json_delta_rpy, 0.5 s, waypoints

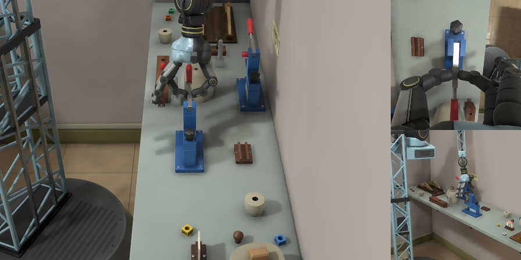R 497 99 168, 8 -30 -95, -92 -38 5, 6, tips 0 -17 157, 30 95 176, 0 13 160, -30 99 175. Base. Camera 1033 -1218 1136, -29 74 -61, 93 37 1

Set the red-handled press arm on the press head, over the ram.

{"arm": {"position": {"x": 0.5, "y": -1.4, "z": 1.4}, "grip": 0.00, "thumb": {"thumb_x": 0.0, "thumb_y": 7.9, "thumb_z": -4.0}, "index": {"index_x": 0.0, "index_y": -0.4, "index_z": 0.2}, "middle": {"middle_x": 0.0, "middle_y": -12.6, "middle_z": -6.1}, "ring": {"ring_x": 0.0, "ring_y": -0.4, "ring_z": 0.2}}}
